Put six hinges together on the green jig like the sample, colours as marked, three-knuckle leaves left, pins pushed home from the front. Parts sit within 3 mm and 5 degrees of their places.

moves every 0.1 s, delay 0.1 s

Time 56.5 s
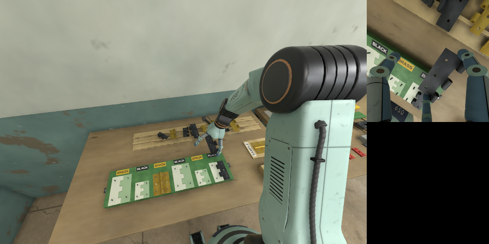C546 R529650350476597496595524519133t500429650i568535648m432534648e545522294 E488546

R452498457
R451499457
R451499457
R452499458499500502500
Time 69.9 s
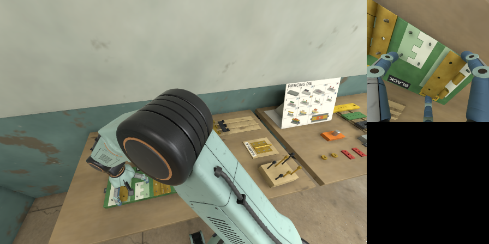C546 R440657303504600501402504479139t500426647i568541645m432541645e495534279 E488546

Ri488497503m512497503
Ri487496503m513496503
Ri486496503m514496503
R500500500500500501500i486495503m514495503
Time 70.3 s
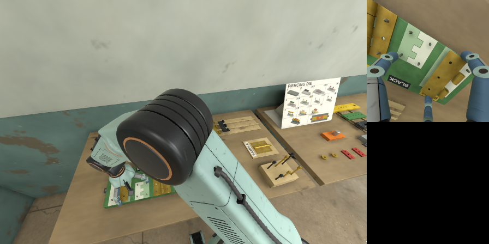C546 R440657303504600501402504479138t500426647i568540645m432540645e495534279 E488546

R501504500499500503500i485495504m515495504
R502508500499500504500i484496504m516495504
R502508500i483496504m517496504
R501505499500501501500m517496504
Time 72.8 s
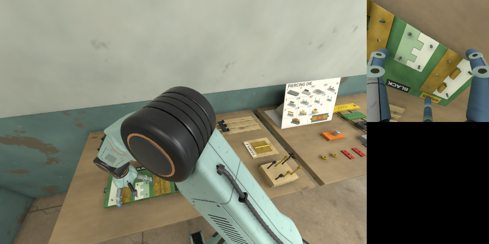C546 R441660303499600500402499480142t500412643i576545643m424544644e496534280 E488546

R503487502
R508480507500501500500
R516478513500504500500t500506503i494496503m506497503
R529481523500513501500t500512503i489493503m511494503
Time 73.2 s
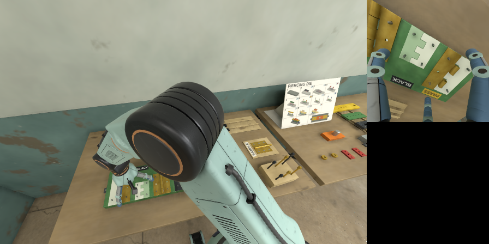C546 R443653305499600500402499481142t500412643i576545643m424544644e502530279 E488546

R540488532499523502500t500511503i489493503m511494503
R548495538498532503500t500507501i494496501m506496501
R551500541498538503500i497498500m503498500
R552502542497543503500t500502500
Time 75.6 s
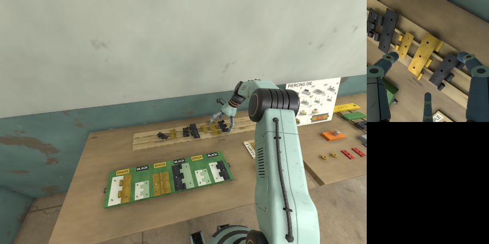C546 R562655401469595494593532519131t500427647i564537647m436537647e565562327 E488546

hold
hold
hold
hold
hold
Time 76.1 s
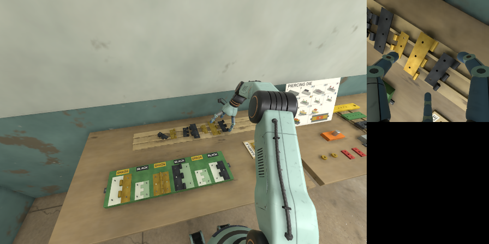C546 R563656401469595494593531519131t500427647i564537647m436537647e565563327 E488546

hold
R499506500
R499513500
R500516500
R500514500t500507500i495497500m505497500
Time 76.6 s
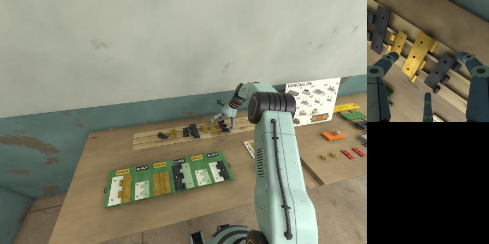C546 R563660401469595494593531519131t500427647i564537647m436537647e565565328 E488546

R500510500t500513500i490494500m510494500
R500506500i490494500m510494500
Ri496498500m504498500
Rt500495500i498499500
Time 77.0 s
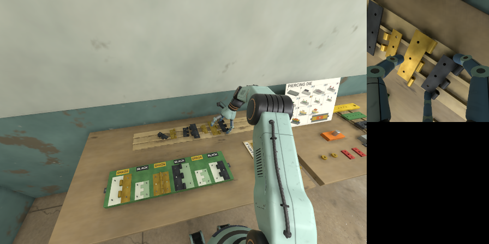C546 R563663401469595494593531519111t500439647i557532646m443532647e566566328 E488546

Rt500496501i493497501m507497501
Rt500501501i488494501m512494501
Rt500506501i485493501m515493501
Rm514494501
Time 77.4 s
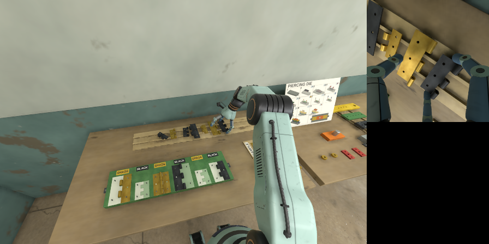C546 R563663401469595494593531519109t500438648i556529647m444529647e566566328 E488546

R500499500i486495501
R500498500
R500495500
R500491500
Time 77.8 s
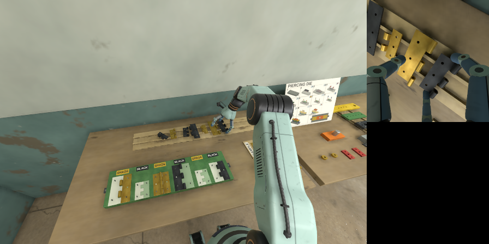C546 R562662401469595494593531519106t500441648i555527647m444528647e565566328 E488546

R500485500
R500480500
R500477500
R500477500
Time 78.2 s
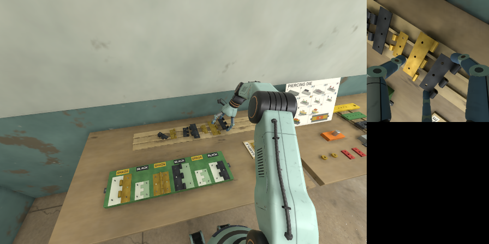C546 R562655401469595494593531519106t500441648i555527647m444528647e565562327 E488546

R500484500
hold
hold
hold
R499500495
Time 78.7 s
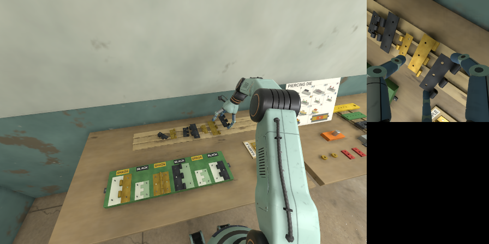C546 R562651401469595494593531519106t500441648i555527647m444528647e565560326 E488546

R497499488
R493498479500500499500
R490499469
R486499458500500499500
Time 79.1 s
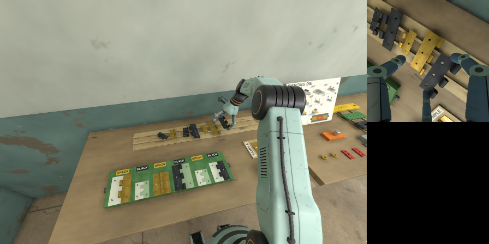C546 R560651395470595494593531519106t500441648i555527647m444528647e563551321 E488546

R483498448500500498500
R481498443500500498500
R480498440500500498500
R480499438500500498500
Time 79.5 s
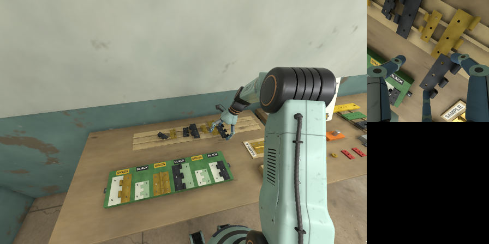C546 R553650372472596495594528519106t500441648i555527647m444528647e558533307 E488546

R480499437500500498500
R480499438500500498500
R480498438499500498500
R481499439499500498500
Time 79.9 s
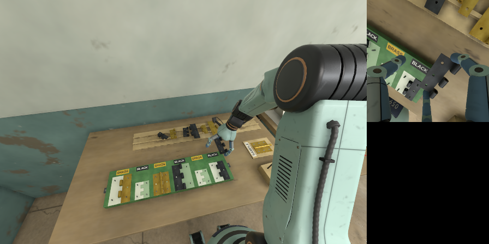C546 R545650346475597497595525519106t500441648i555527647m444528647e552520292 E488546

R482502444
R485506454
R489509466
R494511480
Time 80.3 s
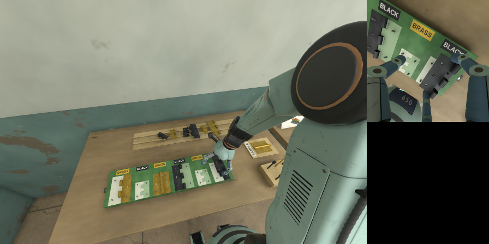C546 R538651324477597497595523519106t500441648i555527647m444527647e550515282 E488546

R497510491
R499506497
hold
hold
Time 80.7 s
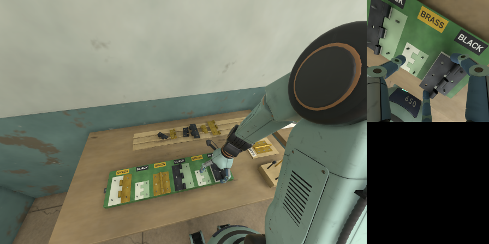C546 R537655319477597496595524519106t500441648i555527647m444527647e549516284 E488546

hold
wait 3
R500502502
R500504503
R500505503
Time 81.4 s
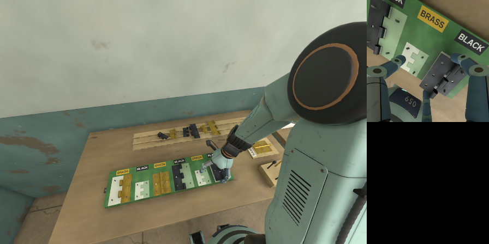C546 R537656320477597496595524519106t500441648i555527647m444527647e549517285 E488546

R500504501
hold
R501501499
R501501498
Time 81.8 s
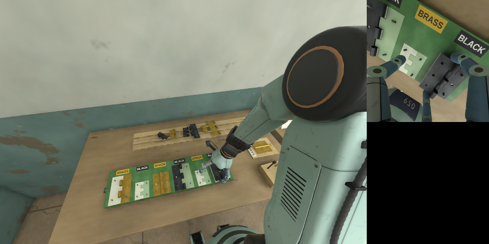C546 R537657320477597496595524519106t500441648i555527647m444527647e549517286 E488546

R500501498
R500501499
R500501500
R500501501
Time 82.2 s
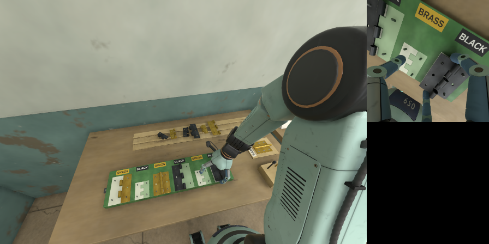C546 R537658320477597496595524519106t500441648i555527647m444527647e549518287 E488546

R500501501
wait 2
R500501501t500499500i489498501m512497501
Rt500494499i497502501m504502501
Rt500488499i506507500m495507500
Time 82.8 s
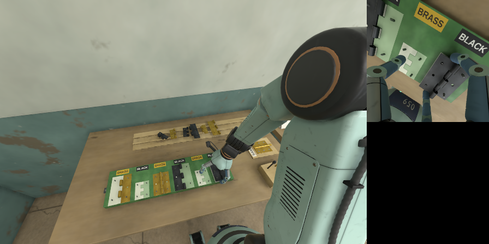C546 R537658320477597496595524519106t500440648i555526647m444527647e549518287 E488546

R499501500t500487498i510509499m492508499
R499501500t500491499i511511499m493509499
R499501500i510511498m496505499
R499501500i506509498m499502500
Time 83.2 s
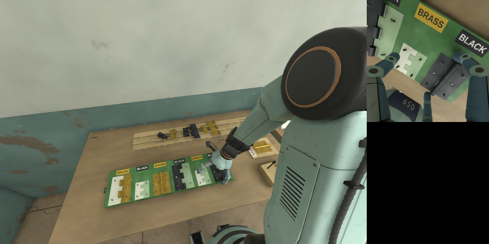C546 R537658320477597497595523519129t500427647i563533647m436536647e549518287 E488546

R499500500i504507498
Ri502505499
Ri499500500
Ri497496501
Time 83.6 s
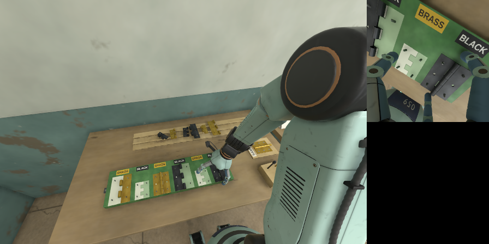C546 R536658320477597496595524519135t500426647i568542645m436537647e549518287 E488546

Ri496495501
hold
Ri497497501
hold
R500496500i498498501
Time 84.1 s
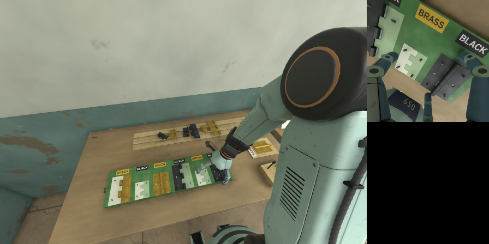C546 R536658320477597496595524519132t500426647i565537646m436537647e549518287 E488546

R500490502
R501482508i500500501
R502477517t500494500i506504500m495503500
R503481531t500487497i513508496m488507496
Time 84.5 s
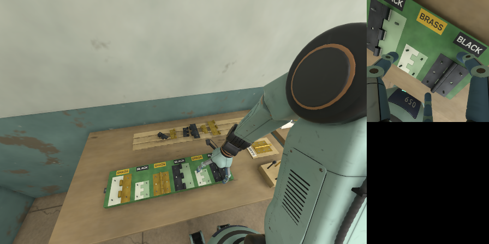C546 R537652323477597496595524519131t500426647i564536647m436537647e549515282 E488546

R504489543t500487496
R505498555500499500500m493504497
R506503561
R506505563t500499500
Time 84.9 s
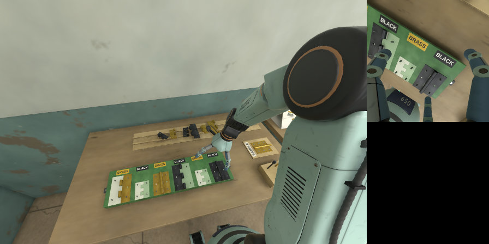C546 R538648343477597495595524520142t500413643i575543643m425544643e550521293 E488546

R506505562500500500500
R506506564
R506506563
R506507560
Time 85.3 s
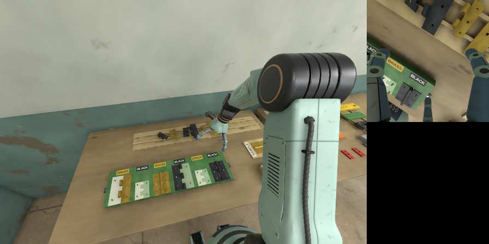C546 R541651370477597494595524519142t500412643i576543643m424544643e552535310 E488546

R506507557
R505508547
R504508536
R502506524
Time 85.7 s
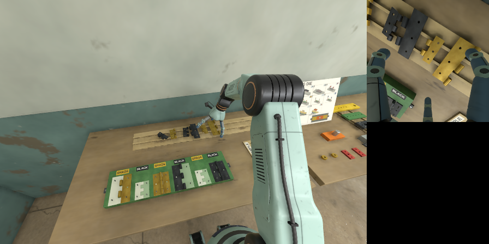C546 R543654392477597494595524519142t500412643i576543643m424544643e553551322 E488546

R501504514
R500502506
R500501502
hold
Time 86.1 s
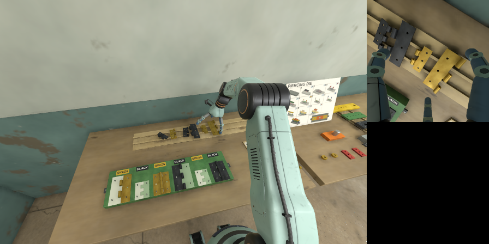C546 R544655398476597495595524519142t500412643i576543643m424544643e554554324 E488546

hold
hold
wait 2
R500509499
R500517498
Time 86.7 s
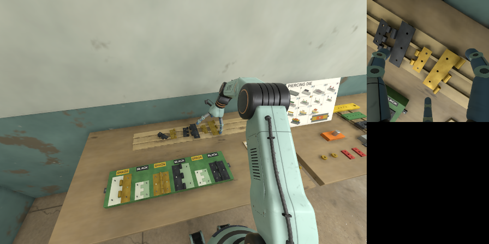C546 R544657398476597495595524520142t500412643i576543643m424544643e554555324 E488546

R500518498
R500514500t500508503i497499502m504498503
R500509500t500514503i492496503m509495503
R500505500i492495503m510494503
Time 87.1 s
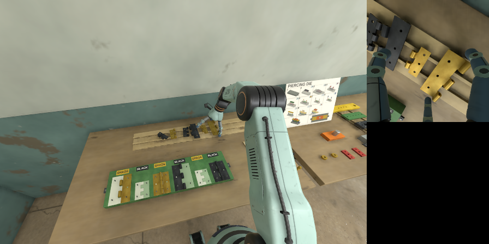C546 R544663397476597495595524519142t500419646i573542644m427542645e554558326 E488546

R500502500t500506501i493496502m509495502
Ri497498501m501499501
hold
Rt500498500i493497501m506497501
Rt500497501i488494503m512494502
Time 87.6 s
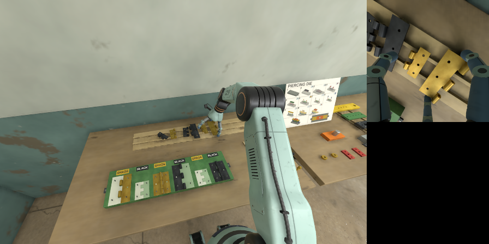C546 R544664397476597495595524520140t500425647i570539646m430539646e554558326 E488546

Rt500502503i483492504m517491503
Rt500506503i480491504m520491503
R500498500i480492504
R500495500
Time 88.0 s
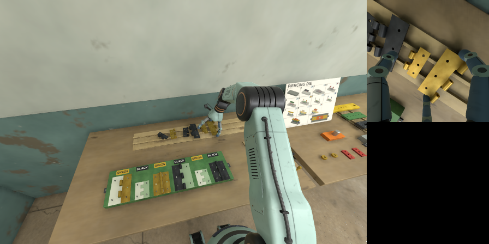C546 R544664397476597495595524519133t500427649i568534646m433533646e554558326 E488546

R500491500m519495503
R500485500
R500480500
R500476500
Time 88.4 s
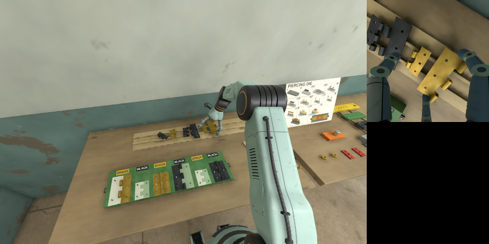C546 R544659397476597495595524520131t500429650i568533646m433532646e554555324 E488546

R500475500
R500485499
R500494500500500499500
hold
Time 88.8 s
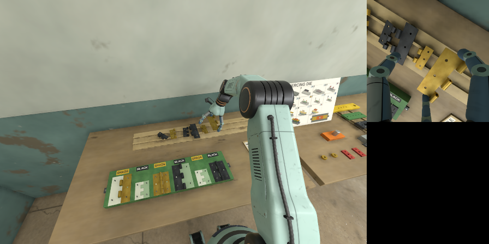C546 R544651397476597496595524519131t500429650i568533646m433532646e553552322 E488546

hold
R496500496
R490500492
R481499486
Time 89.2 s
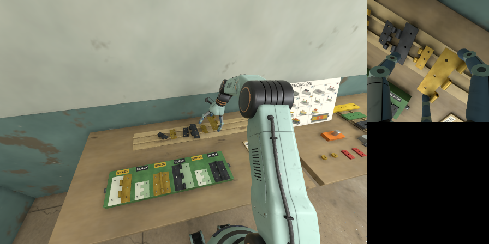C546 R542651396477597495595524519131t500429650i568533646m433532646e552550321 E488546

R473499479
R463499471
R454499465
R450498462
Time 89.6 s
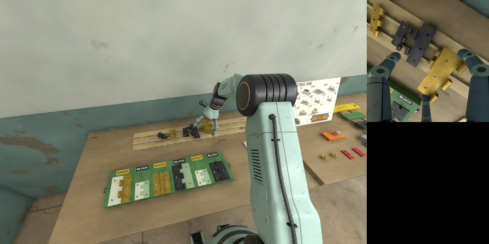C546 R529651386477597496595523519131t500429650i568533646m433532646e545541315 E488546

R448498460
R447499459500500499500
R448499460
R447499459
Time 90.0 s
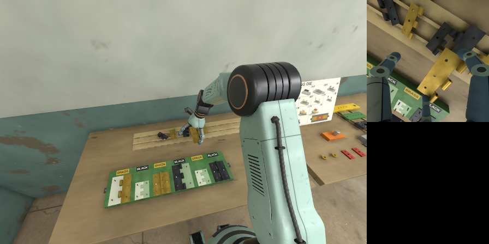C546 R507651369478598496596522519131t500429650i568533646m433532646e535533306 E488546

R447499459500499500500
R448498460
R448498460500500499500
R448499460
